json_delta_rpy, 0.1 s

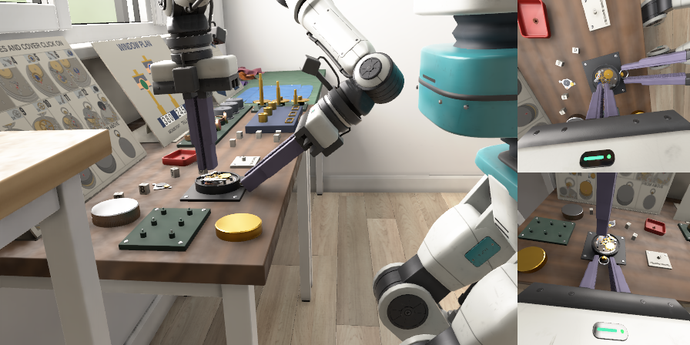R 432 61 19, 79 -6 -62, -7 -100 0, 24. L 504 69 55, -4 -2 -100, -98 19 4, 4. Base. Camera 336 804 272, 11 -95 -31, -99 -9 -6

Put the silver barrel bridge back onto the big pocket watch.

{"right": {"grip": 0.11}, "left": {"position": {"x": 15.0, "y": -7.5, "z": 0.5}, "rotation": {"roll": 0.3, "pitch": -0.4, "yaw": -3.8}, "grip": 0.34}}
